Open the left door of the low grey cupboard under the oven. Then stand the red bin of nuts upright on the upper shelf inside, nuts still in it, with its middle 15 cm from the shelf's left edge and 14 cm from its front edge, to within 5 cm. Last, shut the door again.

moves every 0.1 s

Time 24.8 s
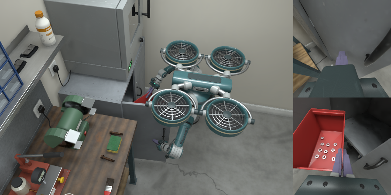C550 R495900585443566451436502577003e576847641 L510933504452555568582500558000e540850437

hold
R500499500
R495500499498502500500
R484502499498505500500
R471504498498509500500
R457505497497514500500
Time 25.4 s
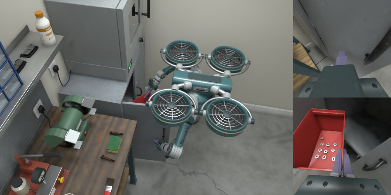C550 R489901586440567455442502581003e572851639 L510933504452556568582499558000e540850437

R450506496497517500500
R448506495498518500500
R452505494498518500500
R454504494498519501500
R456503494498518501500
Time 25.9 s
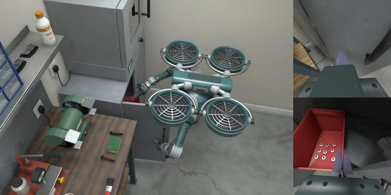C550 R463905584429567478473503596003e555864623 L510933504452556568582500558000e540850437

R459503493498518501500
R461503493498518501500
R465503491498518501500e469494461
R469503490498517501500e467480468
R472502493498517501500e468473468
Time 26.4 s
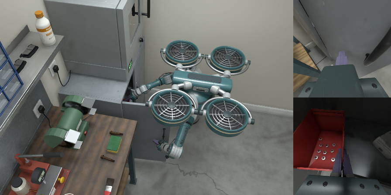C550 R444908579426567503506503600003e538862602 L510933504452556568582500558000e540850437

R475503497499513501500e474476466
R480507500499507501500e483483468
R487508502e491490477
R493504503e496495488
Re499500498
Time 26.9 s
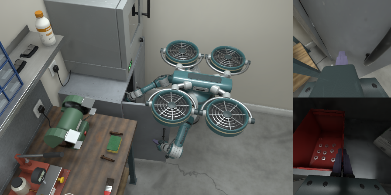C550 R436911579427567511519504598003e530854588 L510933504452556568582500558000e540850437

hold
R498499500499500502500
hold
R499499500500500502500
hold
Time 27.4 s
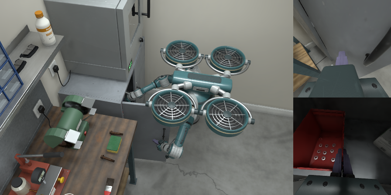C550 R436911579426567512519503598003e530854588 L510933504452556568582499558000e540850437

hold
hold
R498498500499500502500
hold
R498500500
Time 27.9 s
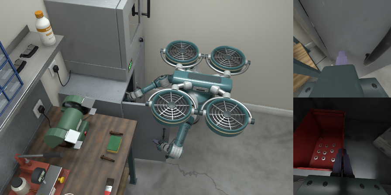C550 R436911579426566512519503598003e530854589 L510933504452556568582499558000e540850437

R498502500
R498502499
R499502499e498497497
R499502500e497495497
R498502501e497497497
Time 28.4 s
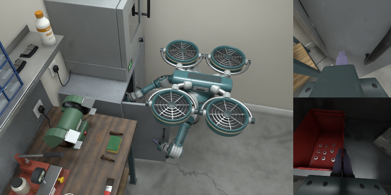C550 R436913579426566512519503598003e530853587 L510933504452556568582499558000e540850438

R499499500
hold
hold
hold
hold
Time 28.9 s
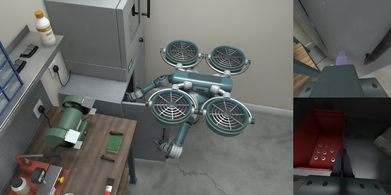C550 R436913579426566512519503598003e530853588 L510933504452556568582499558000e540850437

hold
R498499500499500502525
R497499500500500500500
hold
hold
hold
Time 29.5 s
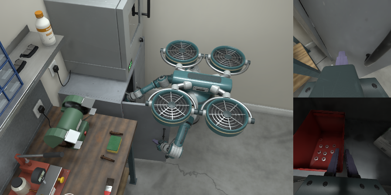C550 R435912579426567512519503598024e530852586 L509933504452555568582500558000e540850437

R501501501
hold
R503496500
R508490498500499501500
R512485498e504497533
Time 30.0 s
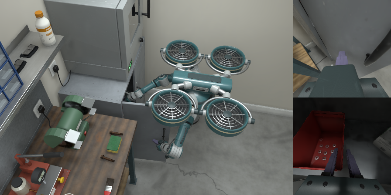C550 R437911579426566512518503598028e530853592 L510933504452556568582500558000e540850437

R518480498e504491535
R524474496e504486536
R530469495500498500500
R532465493500495501500
R533462491500490501500
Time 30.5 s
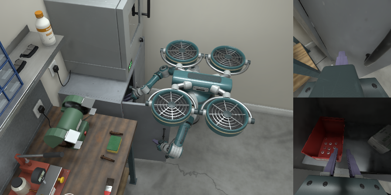C550 R450897577424565509515503599028e533847610 L510933504452555568582499558000e540850438

R533462489501487501500
R533462488501485502500
R533462487501484502500
R533462487501484502500
R533462487501484502500
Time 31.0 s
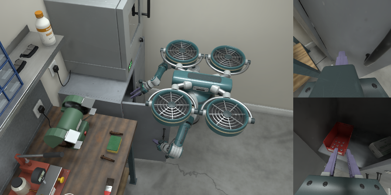C550 R468877571422562490489502599028e541839626 L510933504452555568582499558000e540850438

R530465489501485502500
R524472491501488501500
R516481493501492501500
R507491496
R502497498500498500500
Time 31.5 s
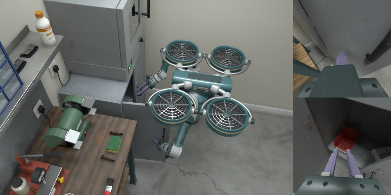C550 R479865567423560478472500596028e546833632 L510933504452556568582499558000e540850438

hold
hold
R500499500 L500499500
R500495500e500495500 L500495500e500495500
R500489500e500489500 L500489500e500489500
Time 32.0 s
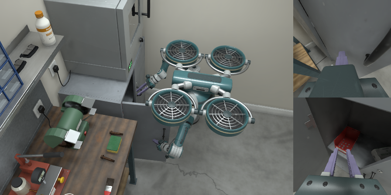C550 R479864567424561477471500596028e546832632 L510932504452556568582499558000e540849437

R499483500e499482500 L500483500e500483500
R499478500e499479499 L500478500e500479499
R500475500e499477499 L500474500e501476498
R500476500e499478500 L500476500e501477499
R500479500e500479500 L500479500e500479500
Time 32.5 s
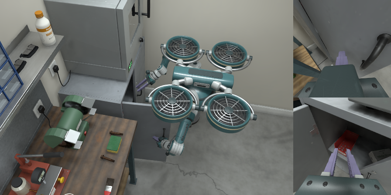C550 R478852567424561477471500596028e546821632 L510921504452556568582500558000e541838437

R500480500e500480500 L500480500e500480500
R500480500e500480500 L500480500e500480500
R500480500e500480500 L500480500e500480500
R500481500e500481500 L500481500e500481501
R500478500e500479500 L500479500e500479500
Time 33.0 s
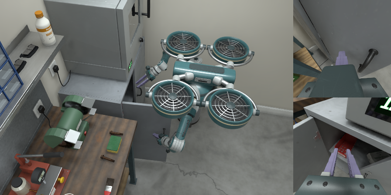C550 R479842567424561477471500596028e546811632 L510910504452556568582500558000e541828437

R500479500e500479500 L500479500e500479500
R500480500e500479500 L500479500e500479500
R500480500e500479500 L500479500e500479500
R500479500e500479500 L500479500e500480500
R500479500e500480500 L500480500e500480500
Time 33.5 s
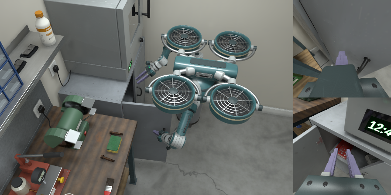C550 R479831567424561477471500596028e546799632 L510899504452556568582500558000e541817437

R500481500e500481500 L500482500e500481501
R500482500e500480500 L500482500e499481502
R500486500e500482500 L500485501e498484503
R500491500e500488500 L500490500e499490502
hold
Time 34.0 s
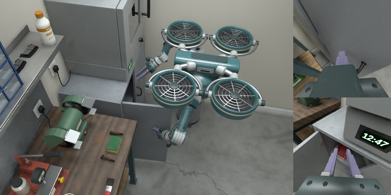C550 R478823567424561477471500596028e546790632 L510891504452556568582500558000e540808438

hold
hold
hold
hold
L497499511500499500500
L496499521500498501500
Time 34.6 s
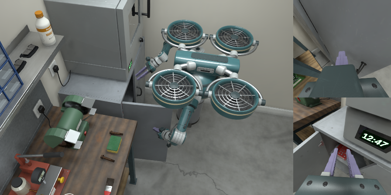C550 R479823567424561477471500596028e546790632 L509891505452556568581500558000e540809438

L499500524
L502500522500499500500
L502500527500499500500
L501500535500498500500
L500499540500498500500
